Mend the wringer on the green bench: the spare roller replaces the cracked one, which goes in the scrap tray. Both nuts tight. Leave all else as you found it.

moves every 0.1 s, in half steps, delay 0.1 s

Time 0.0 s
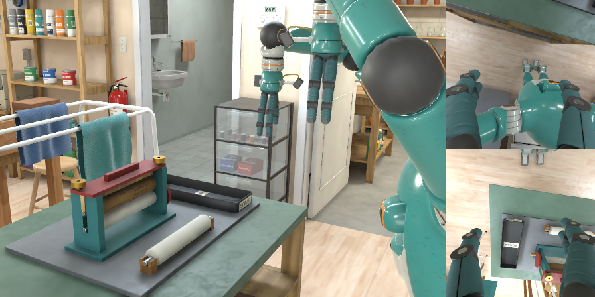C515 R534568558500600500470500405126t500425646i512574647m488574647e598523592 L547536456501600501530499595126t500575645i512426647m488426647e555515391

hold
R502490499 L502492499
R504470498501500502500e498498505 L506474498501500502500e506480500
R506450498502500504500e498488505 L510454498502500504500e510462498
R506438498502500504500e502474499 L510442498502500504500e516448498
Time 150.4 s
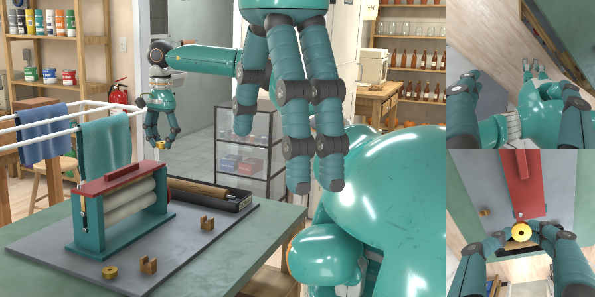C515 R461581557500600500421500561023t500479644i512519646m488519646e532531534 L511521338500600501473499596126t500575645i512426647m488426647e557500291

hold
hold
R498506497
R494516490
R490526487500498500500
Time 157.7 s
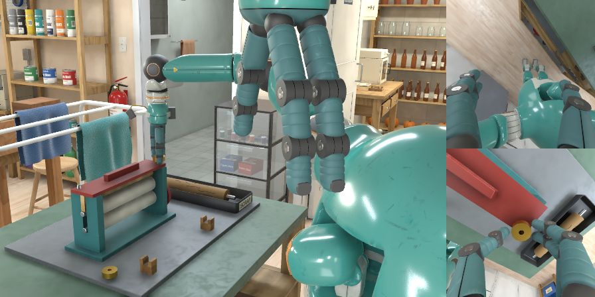C515 R459590553500600500471500596037t500473645i512526647m488526646e531531534 L511521338500600501473499596126t500575645i512426647m488426647e557500291

R501500502502388499500
R500500500500428500500
hold
hold
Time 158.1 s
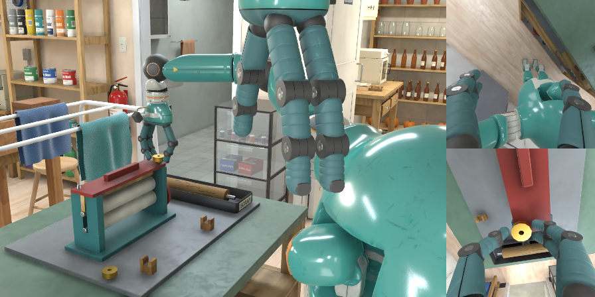C515 R459590554500600500419500559037t500473645i512526647m488526646e531531535 L511522338500600501473499596126t500575645i512426647m488426647e557500291

R500500500500500500500
hold
Rt500504500i500496500m500496500
R500500500500502500500t500505500i500495500m500495500
Rt500505500
R500500500500502500500t500505500i500495500m500495500
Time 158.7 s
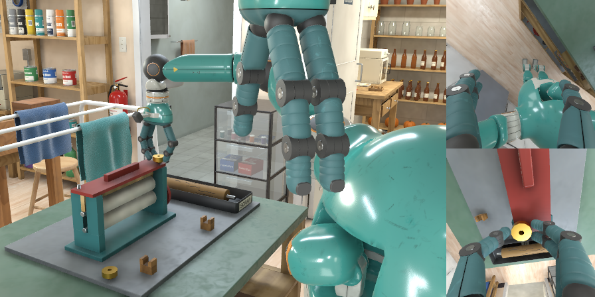C515 R459590554500600500419500559032t500475645i512524647m488524646e531531535 L511522338500600501473499596126t500575645i512426647m488426647e557500291

R500500500500502500500t500501500i500495500m500499500
R500500500500504500500i500499500
R500500500500512500500t500513495i500491497m500490497
R500500500500552500500t500526488i500482492m500480492
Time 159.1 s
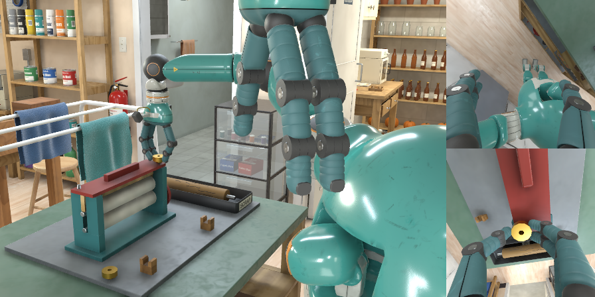C515 R459590554500600500420500560028t500477646i512521647m488523647e531531535 L511522338500600501473499596126t500575645i512426647m488426647e557500291

R500500500500596500500t500534482i500474489m500473489
R500500500500616500500i500475489
R498500501500620500500
R498498501500620500500
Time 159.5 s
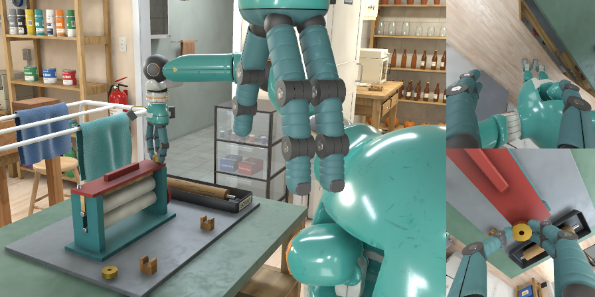C515 R459590554500600500467500594023t500480645i512519646m488520646e531531534 L511522338500600501473499596126t500575645i512426647m488426647e557500291

R500498500500620500500
R500500500500620500500
R500498500498622501500
R500498500498622501500e497504502
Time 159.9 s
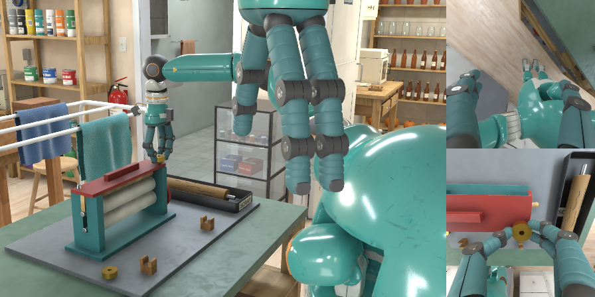C515 R459590554500600500552500585023t500480644i512519646m488520646e531531534 L510522338500600501473499596126t500575645i512426647m488426647e557500291

R500498500500622500500
R500498500500620500500
R500498500500622500500
R500498500498622501500
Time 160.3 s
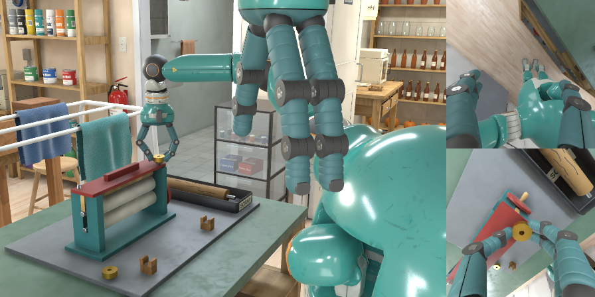C515 R458590554500600501599500513023t500480644i512519646m488520646e531531534 L510522338500600501473499596126t500575645i512426647m488426647e557500291

R500498500498620501500
R500498500500622500500
R499498498500622500500
R501500497500622500500
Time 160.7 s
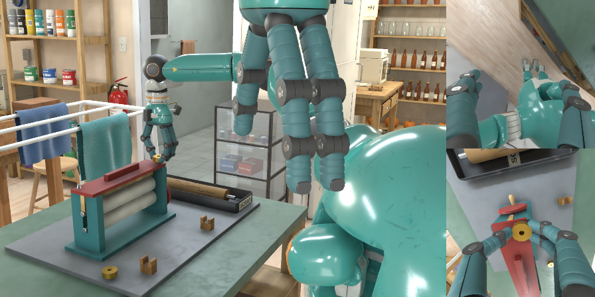C515 R459590554500600500573500431023t500480644i512519646m488520646e530530534 L511521338500600501473499596126t500575645i512426647m488426647e557500291

R501500497500622500500e502506503
R499498498500620500500
R499498498500620500500
R499500498500622500500
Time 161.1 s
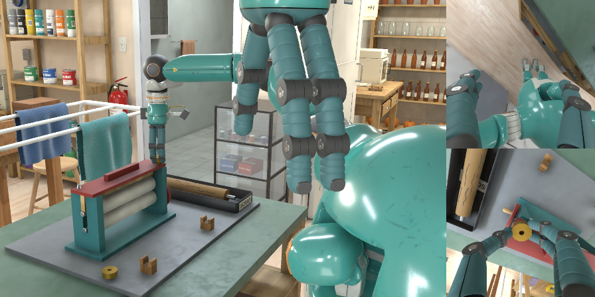C515 R459590554500600500492500400023t500480644i512519646m488520646e531531534 L511521338500600501473499596126t500575645i512426647m488426647e557500291

R499500498500620500500
R499500498500622500500
R499498498500612500500
R497498499500572500500
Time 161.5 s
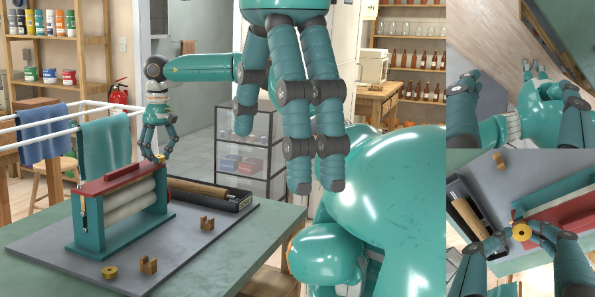C515 R459590554500600500418500443023t500480644i512519646m488520646e531530534 L511522338500600501473499596126t500575645i512426647m488426647e557500291

R497500499500526500500
hold
hold
Rt500525489i500481493m500481493
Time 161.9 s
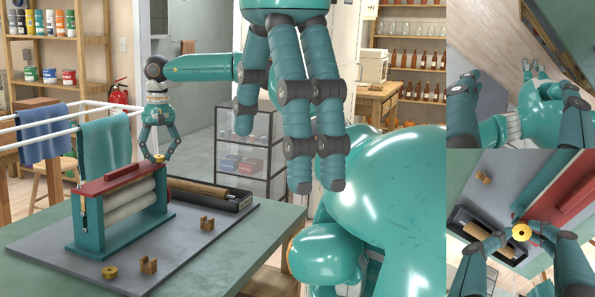C515 R459590554500600500404500472023t500480644i512519646m488520646e531530534 L511522338500600501473499596126t500575645i512426647m488426647e557500291

R498498501500498500500t500509497i500493498m500493498
R498498501500494500500t500499500i500501500m500501500
R498500501500484500500t500498500i500502500m500502500
R500500500501446502500t500498500i500503500m500503500
R500500500501404502500t500498500i500503500m500503500
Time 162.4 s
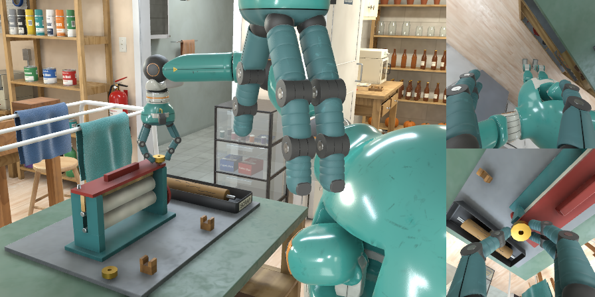C515 R459590554500600500407500463028t500476645i512521646m488522646e531530534 L511522338500600501473499596126t500575645i512426647m488426647e557500291

R498500501500384500500m500503500
R498500501502380499500t500499499
R498500501502380499500m500501500
R500500500500380500500
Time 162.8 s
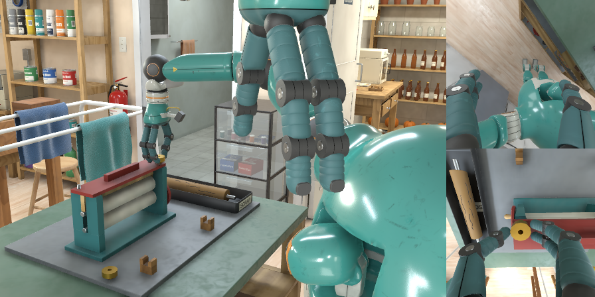C515 R459590554500600500466500406033t500475645i512524646m488525646e531530534 L510522338500600501473499596126t500575645i512426647m488426647e557500291

R500500500500380500500t500499500i500502500m500501500e499508503
R500500500500380500500t500499501
R497500499500378500500i500502500
R500500500500378500500t500499501
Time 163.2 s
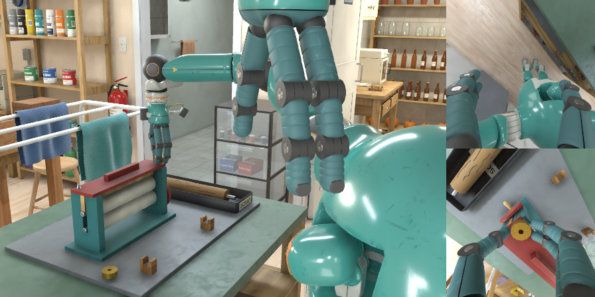C515 R459590554500600500551500414035t500474645i512525646m488526646e531531534 L511522338500600501473499596126t500575645i512426647m488426647e557500291

R499500498500378500500
R499500498501380502500
R499500498501380502500
R500500500500380500500
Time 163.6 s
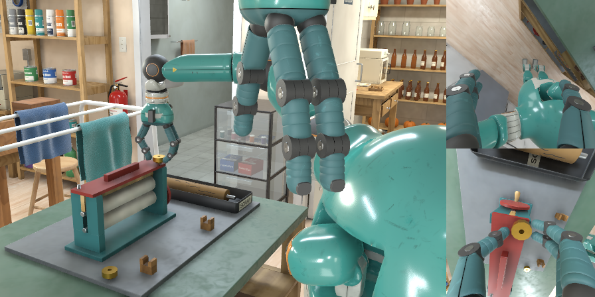C515 R458590554500600500599500486036t500473645i512526646m488526646e530531534 L511522338500600501473499596126t500575645i512426647m488426647e557500291

R502500499500378500500
R501500497500380500500
R502500499500380500500
R500500500500380500500
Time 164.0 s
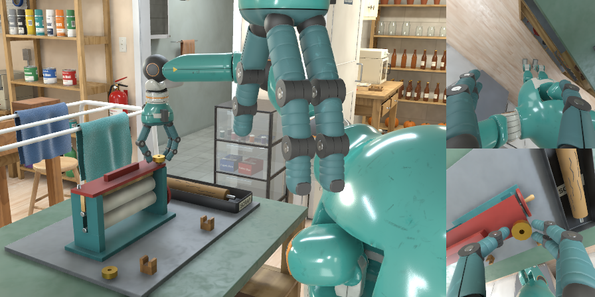C515 R459590553500600500573500568036t500473645i512526646m488526646e531531534 L511522338500600501473499596126t500575645i512426647m488426647e557500291

R500500500501380502500e502506503
R500500500501378502500
R502500499500378500500
R503500501502380499500
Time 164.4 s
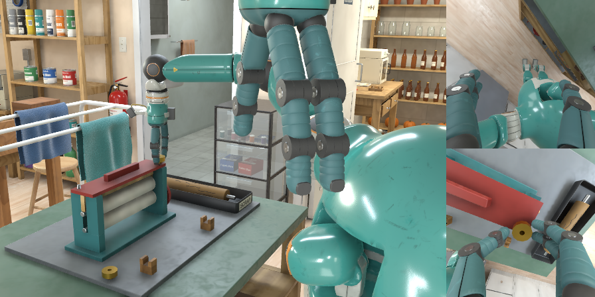C515 R459590553500600500493500600036t500473645i512526646m488526646e531531534 L511522338500600501473499596126t500575645i512426647m488426647e557500291

R501500502500380500500
R501500502500388500500
R500500500500428500500
hold
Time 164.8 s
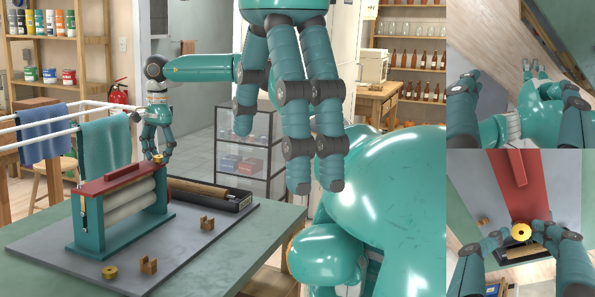C515 R459590554500600500422500563036t500473645i512526646m488526646e531531534 L511522338500600501473499596126t500575645i512426647m488426647e557500291

R500500500500496500500
hold
Rt500504500i500496500m500496500
Rt500505500
R500500500500502500500t500505500i500496500m500496500
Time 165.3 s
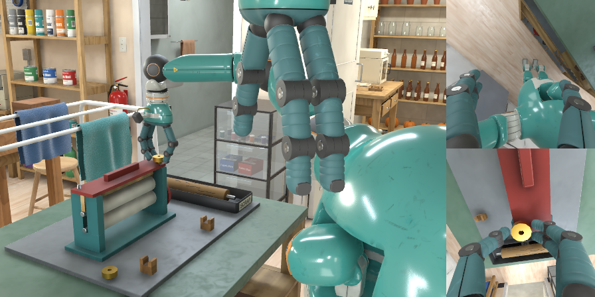C515 R459590554500600500419500559033t500474645i512525646m488524646e531531534 L511522338500600501473499596126t500575645i512426647m488426647e557500291

Rt500505500i500496500m500496500
R500500500500504500500t500499500i500496500m500499500
R500500500500504500500t500499500i500495500m500501500
R500500500500512500500t500513495i500492497m500491497
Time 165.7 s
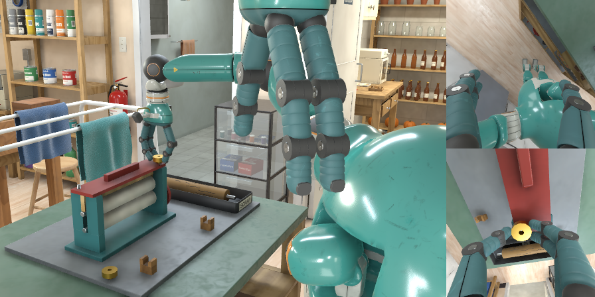C515 R459590554500600500420500560029t500476646i512521647m488523647e531531534 L511522338500600501473499596126t500575645i512426647m488426647e557500291

R500500500500552500500t500527489i500482493m500481493
R502500499500594500500t500529487i500480492m500479492
R500500500500616500500t500524489i500483493m500482494
R500500500500620500500i500481493
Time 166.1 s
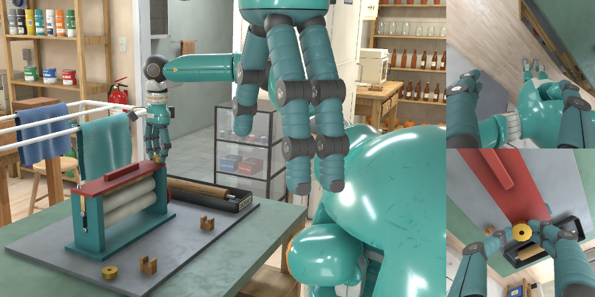C515 R459590553500600500456500590024t500480645i512520646m488521646e531531534 L511522338500600501473499596126t500575645i512426647m488426647e557500291

R500500500500622500500t500525488i500480492m500480493e497504502
R500500500498622501500t500526488i500479492
R500500500498622501500t500529486i500477490m500477491
R500500500499620498500t500532484i500474489m500474490
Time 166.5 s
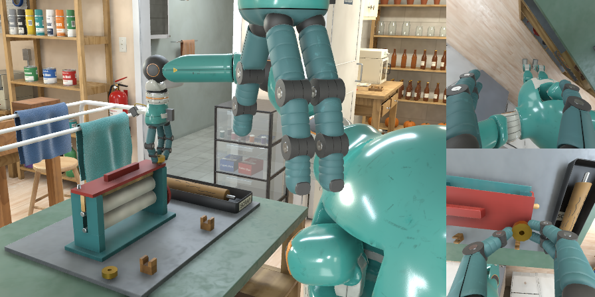C515 R459590554499600500543500590024t500480645i512520646m488521646e531531534 L510522338500600501473499596126t500575645i512426647m488426647e557500291

R500500500499622498500t500532483
R500500500500622500500
R502500499500622500500m500475489
R502500499498620501500
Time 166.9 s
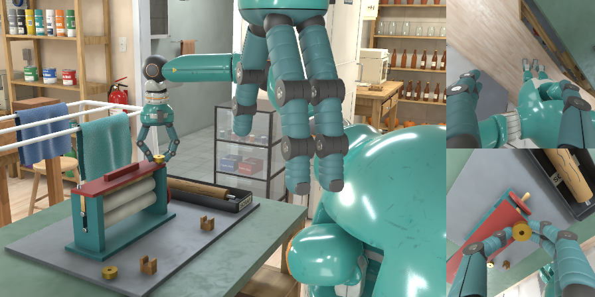C515 R458590554500600500597500524023t500480645i512520646m488520646e530531534 L510522338500600501473499596126t500575645i512426647m488426647e557500291

R502500499498620501500
R501500497500622500500e501506502
R501500497500622500500
R499500498500620500500
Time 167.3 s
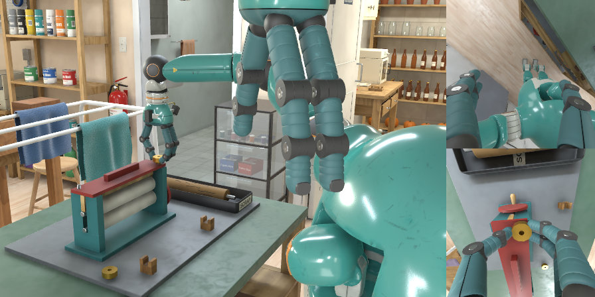C515 R459591554500600501579500439023t500480645i512519646m488520646e531531534 L510522338501600501473499596126t500575645i512426647m488426647e557500291

R499500498498620501500
R501500497498620501500
R499500498500622500500
R499500498499622498500
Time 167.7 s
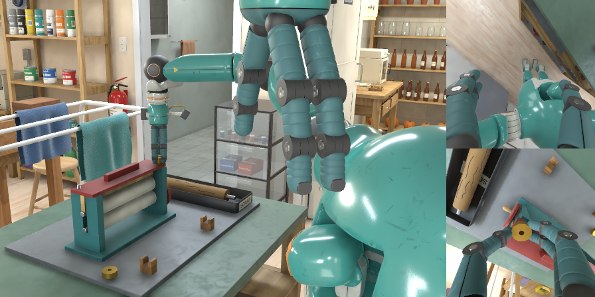C515 R459591554500600500503500400023t500480645i512519646m488520646e531531534 L511521338500600501473499596126t500575645i512426647m488426647e557500291

R499500498500620500500
R499500498500620500500
R499500498500620500500
R499500498500614500500e502506503
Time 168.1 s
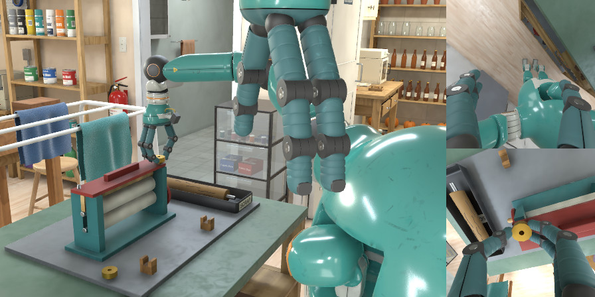C515 R459591554500600500424500435023t500480645i512519646m488520646e531530534 L511522338500600501473499596126t500575645i512426647m488426647e557500291

R499500498500572500500
hold
R498500501500504500500
hold
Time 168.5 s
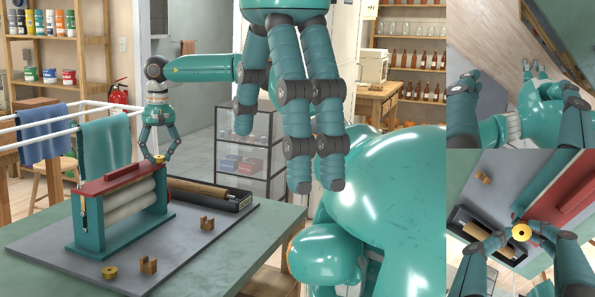C515 R459591554500600500404500472023t500480645i512519646m488520646e531531534 L511522338500600501473499596126t500575645i512426647m488426647e557500291

Rt500525489i500481493m500481493
Rt500509497i500493498m500493498
R498500501500498500500t500499500i500501500m500501500
R498500501500494500500t500498500i500502500m500502500
R500500500500486500500t500498500i500503500m500503500
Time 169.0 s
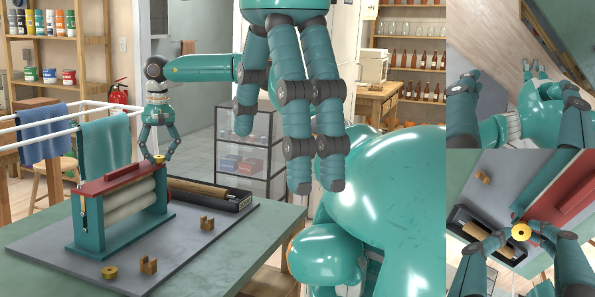C515 R459590554500600500404500471027t500477645i512520646m488521646e531531534 L511522338500600501473499596126t500575645i512426647m488426647e557500291

R500500500500446500500t500497500i500504500m500504500
R498500501500404500500
R498500501500384500500t500498499m500501500
R500500500501380502500t500499500i500502500
